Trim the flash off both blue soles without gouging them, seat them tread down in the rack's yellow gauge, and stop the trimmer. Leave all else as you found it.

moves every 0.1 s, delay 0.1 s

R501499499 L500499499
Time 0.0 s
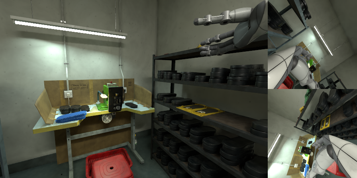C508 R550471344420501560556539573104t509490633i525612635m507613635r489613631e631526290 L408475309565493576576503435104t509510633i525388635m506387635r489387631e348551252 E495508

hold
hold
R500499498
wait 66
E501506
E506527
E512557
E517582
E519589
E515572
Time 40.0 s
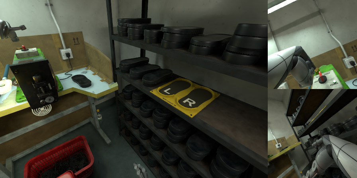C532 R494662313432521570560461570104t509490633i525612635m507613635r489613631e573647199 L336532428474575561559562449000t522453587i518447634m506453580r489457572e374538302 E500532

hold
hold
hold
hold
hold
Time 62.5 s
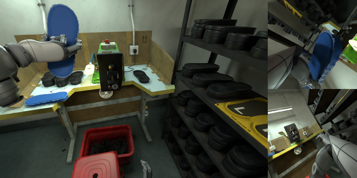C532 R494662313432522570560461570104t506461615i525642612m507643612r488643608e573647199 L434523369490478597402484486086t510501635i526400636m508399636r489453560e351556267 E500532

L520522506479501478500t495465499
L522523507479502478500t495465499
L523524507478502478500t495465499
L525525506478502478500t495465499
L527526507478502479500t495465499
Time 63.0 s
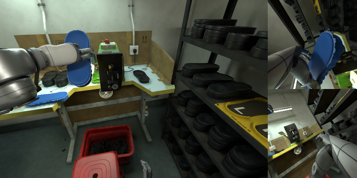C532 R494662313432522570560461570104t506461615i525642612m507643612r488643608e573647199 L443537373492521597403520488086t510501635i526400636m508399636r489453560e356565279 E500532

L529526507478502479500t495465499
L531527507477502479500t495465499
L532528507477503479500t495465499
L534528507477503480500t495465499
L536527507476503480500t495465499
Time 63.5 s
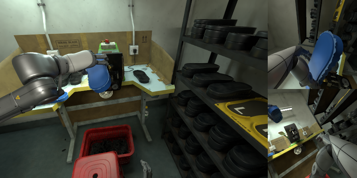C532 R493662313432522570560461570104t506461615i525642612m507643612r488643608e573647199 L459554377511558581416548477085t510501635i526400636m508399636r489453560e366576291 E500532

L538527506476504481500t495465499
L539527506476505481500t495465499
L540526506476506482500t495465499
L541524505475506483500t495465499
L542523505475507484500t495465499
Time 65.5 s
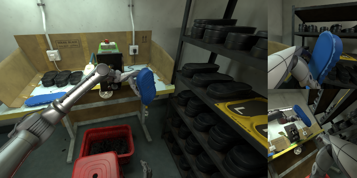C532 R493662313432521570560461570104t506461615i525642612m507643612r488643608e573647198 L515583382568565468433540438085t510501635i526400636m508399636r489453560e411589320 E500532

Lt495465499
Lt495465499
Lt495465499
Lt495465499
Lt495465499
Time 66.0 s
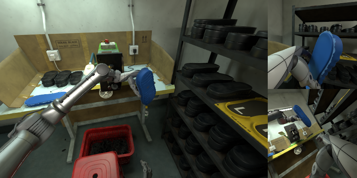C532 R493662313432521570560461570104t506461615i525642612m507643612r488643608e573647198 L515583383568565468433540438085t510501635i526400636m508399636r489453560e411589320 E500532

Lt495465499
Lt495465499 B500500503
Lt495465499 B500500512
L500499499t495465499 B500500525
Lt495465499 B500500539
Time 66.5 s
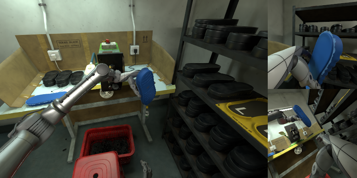C532 R493662313432521570560461570104t506461615i525642612m507643612r488643608e572647198 L515583383568566468433540438085t510501635i526400636m508399636r489453560e410589320 E500532

Lt495465499 B500500551
Lt495465499 B500500561
Lt495465499 B500500569
Lt495465499 B500500575
Lt495465499 B500500579
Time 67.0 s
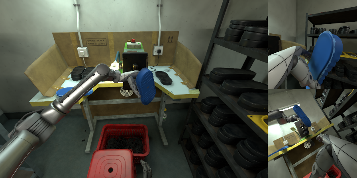C532 R493662313432521570560461570104t506461615i525642612m507643612r488643608e573647198 L515583383568565468433540438085t510501635i526400636m508399636r489453560e411589319 E500532

Lt495465499 B500500580
Lt495465499 B500500578
Lt495465499 B500500574
Lt495465499 B500500568
Lt495465499 B500500559
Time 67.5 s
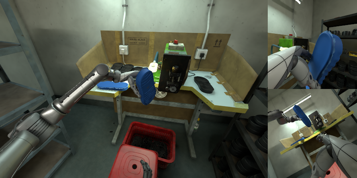C532 R493662313432521570560461570104t506461615i525642612m507643612r488643608e573647198 L515583383569565468433540438085t510501635i526400636m508399636r489453560e411589319 E500532

Lt495465499 B500500548
Lt495465499 B500500536
Lt495465499 B500500523
Lt495465499i499517501
Lt495465499
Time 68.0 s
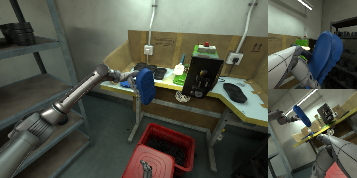C532 R493662313432521570560461570104t506461615i525642612m507643612r488643608e573647198 L515583383569565468433540438085t510501635i526400636m508399636r489453560e411589320 E500532

Lt495465499
Lt495465499i499517500
Lt495465499
Lt495465499
Lt495465499
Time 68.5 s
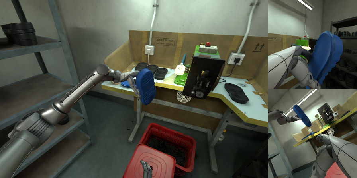C532 R493662313432521570560461570104t506461615i525642612m507643612r488643608e573647198 L515583383568565468433540438085t510501635i527400636m508399636r489453560e411589320 E500532

Lt495465499
Lt495465499
Lt495465499
Lt495465499
Rt500501500i500499501m500499501r500500501 Lt495465499
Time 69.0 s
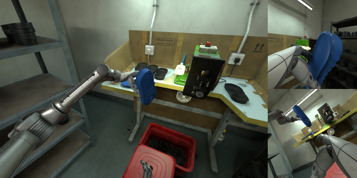C532 R493662313432521570560461570104t506461615i525642612m507643612r488643608e573647198 L515583383568565468433540438085t510501635i527400636m508399636r489453560e411589320 E500532

R499497503500498501500t500504503i500496504m500496504r500496504 Lt495465499
R498495509501496504500t501507506i500492508m500492508r500493507 Lt495465499
R498489520502493508500t501509508i500490509m500490509r500490509 Lt495465499
R500482532503491512500t501512508i500489509m500489509r500489509 Lt495465499
R506474541504490514500t501511506i500489509m500489509r500489509 Lt495465499
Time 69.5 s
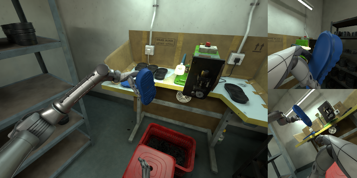C532 R492660317427517566558464573104t506468621i525635619m507635620r489636615e574648203 L515583383568565468433540438085t510501635i527400636m508399636r489453560e411589320 E500532

R515468546505492515500t501510504i500489508m500489508r500489508 Lt495465499
R522462545505496513500t501506503i500489508m500489508r500489508 Lt495465499
R527458541504499511500i500494504m500494504r500495503 Lt495465499
R529455536504501509500t500502500i500494503m500495503r500495503e513499529 Lt495465499
R529452532505503507500t500503501r500497502e516497530 Lt495465499
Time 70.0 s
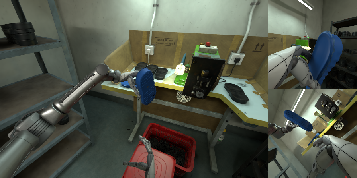C532 R500642339419493558557472577104t508482629i525619632m507619632r489620628e582650223 L515583383568565468433540438085t510501635i527400636m508399636r489453560e411589319 E500532

R528450528505505505500t499500500i500495502m500497501 Lt495465499
R527447525504505503500t500498499i500499500m500499500r500499500 Lt495465499i498517501
R525445521504505501500t500502501r500499500 Lt495465499
R524442519505506500500t500510503i500497501m500498501 Lt495465499
R522440516505506499500t500520505i500491503m500494501 Lt495465499
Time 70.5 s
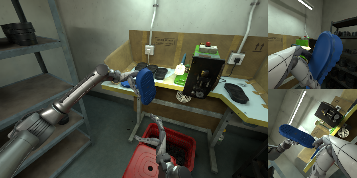C532 R514616354424482562564471571104t508482629i525615633m506616633r489617629e593647240 L515583382568565468433540438085t510501635i527400636m508399636r489453560e410589319 E500532

R520438514504505499500t500500501i500501500m500501500 Lt495465499
R517437512504505498500t499494499 Lt495465499
R514437511505505497500 Lt495465499
R507445512504504496500 Lt495465499
R498457514503503497500e502481539 Lt495465499
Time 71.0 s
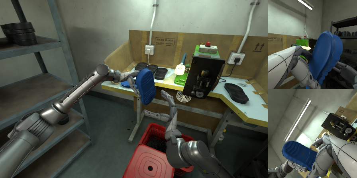C532 R524584362429480568570464562104t508487632i525615633m506616634r489617629e607635262 L515583382568565468433540438085t510501635i526400636m508399636r489453560e410589319 E500532

R492473513e492491529 Lt495465499
R490486511 Lt496465499
R492495506 Lt496465499
Lt496465499
Lt496465499
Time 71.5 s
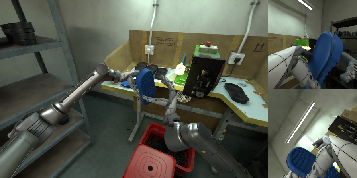C532 R522572368431480569570461559104t508486631i525615633m506617633r489617629e605629276 L515583382568565468433540438085t510501635i526400636m508399636r489453560e410589319 E500532

Lt496465499
Lt496465499
Lt496465499
Lt496465499
Lt496465499
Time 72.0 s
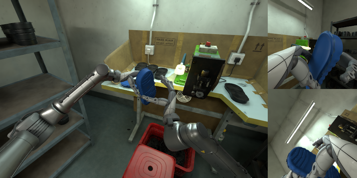C532 R522572368431480569570461559104t508486631i525615633m506617633r489617629e605629276 L515583382568566468433540438085t510501635i526400636m508399636r489453560e410589319 E500532

Lt496465499
Lt496465499
Lt496465499i498517500
Lt496465499
Lt496465499
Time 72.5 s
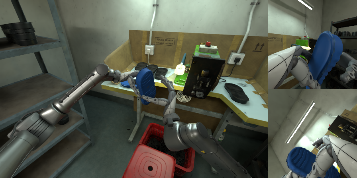C532 R522572368431480569571461559104t508486631i525615633m506617633r489617629e605629276 L515583382568565468433540438085t510501635i526400636m508399636r489453560e410589319 E500532

Lt496465499
Lt496465499
Lt495465499
Lt495465499
Lt495465499
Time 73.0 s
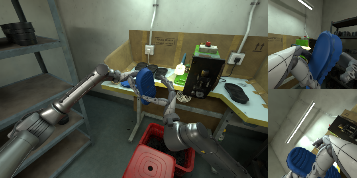C532 R522572368431480569571461559104t508486631i525615633m506617633r489617629e605629276 L515583382568565468433540438085t510501635i526400636m508399636r489453560e410589319 E500532

Lt495465499
Lt495465499
Lt495465499
Lt495465499
Lt495465499
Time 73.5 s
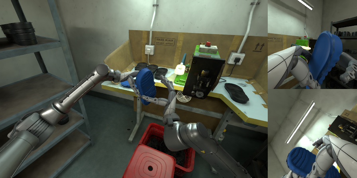C532 R522572368431480569570461559104t508486631i525615633m506617633r489617629e605629276 L515583382568565468433540438085t510501635i526400636m508399636r489453560e410589319 E500532

Lt495465499
Lt495465499
Lt495465499
R498499500500501500500 Lt495465499
R496499502 Lt495465499
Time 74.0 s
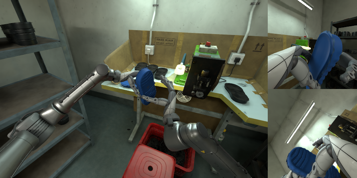C532 R522572368431480569571461559104t508486631i525615633m506617633r489617629e605629276 L515583382568565468433540438085t510501635i526400636m508399636r489453560e410589319 E500532

R494499504500502500500 Lt495465499
R492499505 Lt495465499
R491499506 Lt495465499
R490498508 Lt495465499
R490496508501500501500 Lt495465499
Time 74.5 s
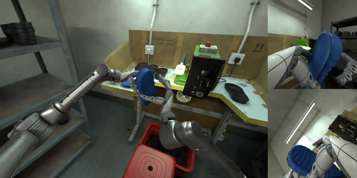C532 R519572371432480571572461558104t508486631i525615633m506617633r489617629e601630278 L515583382568566468433540438085t510501635i526400636m508399636r489453560e410589319 E500532

R491496508 Lt495465499
R493497506500500500500 Lt495465499
R495497504 Lt495465499
R498498502 Lt495465499
R499499500 Lt495465499
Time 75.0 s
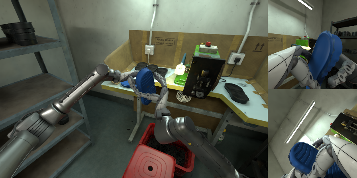C532 R515571375432479571572461557104t508486631i525615633m506617633r489617629e597630283 L515583382568565468433540438085t510501635i526400636m508399636r489453560e410589319 E500532

Lt495465499
Lt495465499
Lt495465499
Lt495465499
Rt500503502i500499501m500497501r500499501 Lt495465499
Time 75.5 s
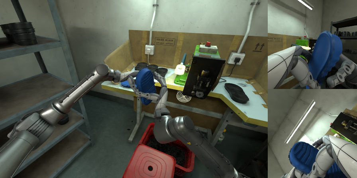C532 R514571375432479571572461557104t508486631i525615633m506617633r489617629e596630283 L515583382568565468433540438085t510501635i526400636m508399636r489453560e410589319 E500532

Rt501506502i500496502m500495502r500496502 Lt495465499
Rt501506502i500495502 Lt495465499i499517501
Rt501506502i500495502m500496501r500495501 Lt495465499
Ri500497501m500495500r500496500 Lt495465499
Rt500501500i500495500m500495500r500494500 Lt494466498
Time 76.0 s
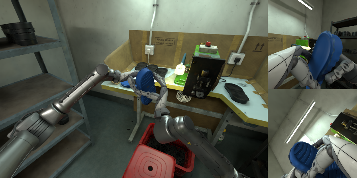C532 R514571375432479571572461557103t509492634i525611635m506612635r489612631e596630283 L515583382568565468433540438085t510501635i526400636m508399636r489453560e410589319 E500532

R500499499t500502500m500495500r500494500 Lt494466498
Rt501503499i500497499m500495500r500494500 Lt495465498
Rt501503500i500496500m500495500r500494500 Lt495465499
Rt501503500i500494500m500495500r500494500 Lt495465499
Rt501505500i500494500m500495500r500494500 Lt495465499
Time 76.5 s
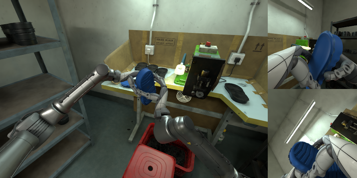C532 R514571375432479571572461557091t510497634i525604635m506603635r489603631e596630283 L515583382568565468433540438086t510501634i526400636m508399636r489453560e410589319 E500532

Ri500495500m500495500r500494500 Lt495465499
Rt500499500i500495500m500495500r500494500 Lt495465499
Ri500494500m500495500r500500501 Lt495465499
Rt501509501i500497500m500499500r500499500 Lt495465499
Rt501523501i500493501m500498500r500498500 Lt495464499i498515500
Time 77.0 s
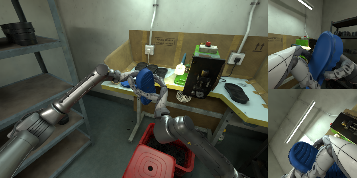C532 R514571375432479571572461557083t510497634i525597635m506597635r489597631e596630283 L515583382568566468433540438085t510502634i527401636m508400636r489453560e410589319 E500532

Rt502535498i499486500m500494499r500496500 Lt495464499
Rt502534498i499483500m500491499r500495500 Lt495465499i499516500
Rt501532498i499481500m500490499r500494500 Lt495465499
Rt501530498i499481499m500490499 Lt495466499
Rt501530498r500494500 Lt495464497i499518499m499518498
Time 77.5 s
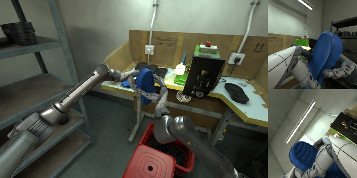C532 R514571375432479571572461558077t511504634i525596636m506597635r489598631e596630283 L515583382568566468433540438083t510500635i526401636m508400636r489453560e410588319 E500532

Rt501531497r500494500 Lt495464496
Rt501531497i499483499 Lt495464497
Rt501531497r500494500 Lt495464497i498517500
Rt501531498 Lt495464497
Rt501531498 Lt495464497
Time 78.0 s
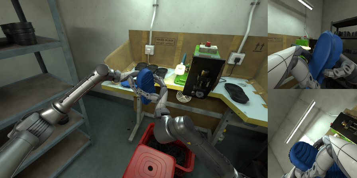C532 R514571375432479571572461557076t511503634i525595635m507596635r489596631e596630283 L515583382568566468433540438082t510499634i527402636m508401636r489453560e410589319 E500532

Rt501531498 Lt495464497
Rt501531498 Lt496475499i499512500m500512499
Rt500531498 Lt499493500i500504500m500504500
Rt500531498 Lt500501500i500499500m500499500
Rt500532498i499484500
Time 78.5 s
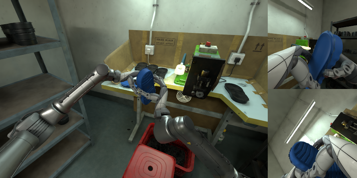C532 R514571375432479571572461558076t511503634i525595635m507596635r489596631e596630283 L515583382568566468433540438083t510501634i526402636m508401636r489453560e410589319 E500532

Rt500532498 Lt500499501i500499500m500499500
Rt500533498m500492500 Lt500499501i500499500m500499500
Rt500533498r500495500 Lt500501500i500497500m500497500
Rt500533497m500492499 Lt499505500i500492501m500491500r500502504
Rt500533498m500491499 Lt499507498i499492500m499488499r500501505
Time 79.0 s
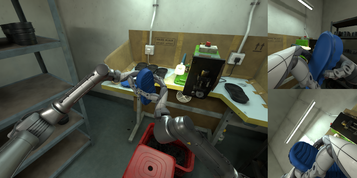C532 R514571375432479571572461557078t511502634i525596636m506597636r489597631e596630283 L515583382568565468433540438090t510504634i526398636m508398636r489453560e410589319 E500532

Rt500533498 Lt499505499i499494500m499492500r500501506
Rt500533498 Li499496499r500501506
Rt500533498
Rt500533498 Lr500502504
Rt500533498
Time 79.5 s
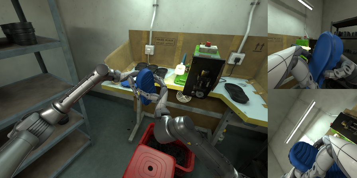C532 R514571375432479571572461557079t511501634i525596636m506597635r489597631e596630283 L515583382568565468433540438104t509510633i525389635m507387636r489455569e410588319 E500532

Rt500533498 L499499500r500501502
Rt500533498 L495497503
Rt500533498 L489494509
R501500499500501499500t500533498 L479489517
R504503501500503495500t500533498 L474487521
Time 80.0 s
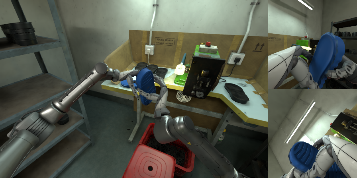C532 R514571375432479571572461557079t511501634i525596636m506597635r489597631e596630283 L513582384569565468433540438104t509510633i525389635m507387636r489457571e410588319 E500532

R511511503500506486500t500533498 L478488516
R520519506499510477500t500533498 L486493507
R527525507499512472500t500533498 L493496501
R529529507500512471500t500533498 L495498499
R532534507501511470500t500533498 L495499498
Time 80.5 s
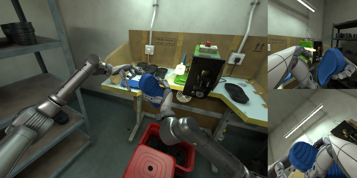C532 R522579378439498579565442549079t511501634i525596636m506597635r489597631e607624282 L504578391569565468433540438104t509510633i525389635m507387636r489457571e409583321 E500532

R534537507501511470500t500533498 L494498498
R537540508501511470500t500533498 L494498498
R538541508501511470500t500533498 L495498498
R540544509502511470500t500533498 L494498498
R540546509503511471500t500533498 L494498498
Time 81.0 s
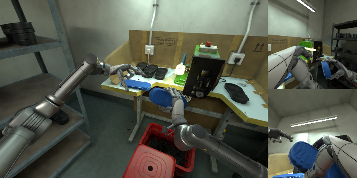C532 R541600383462523590534413537079t511501634i525596636m506597635r489597631e622615275 L501577391568565468433540438104t509510633i525389635m507387636r489457571e408583320 E500532

R541546511503511471500t500533498 L494498498
R541546512503511471500t500533498 L494498498
R541547514504511471500t500533498 L494498498
R539547515505511472500t500533498 L494498498
R539546518505512472500t500533498 L494498498
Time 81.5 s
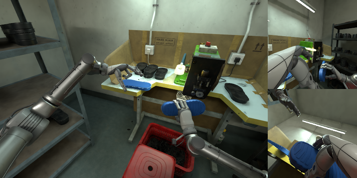C532 R564625390495529596491404528079t511501634i525596636m506597635r489597631e627615269 L498577390568566468433540438104t509510633i525389635m507387636r489457571e406583319 E500532

R538545522506514472500t500533498 L493498498
R535543526506515473500t500533498 L493498498
R531538529506515474500t500533498 L493498499
R525522532505512480500t500533498 L494498499
R518508533504509487500t499533498 L494498498
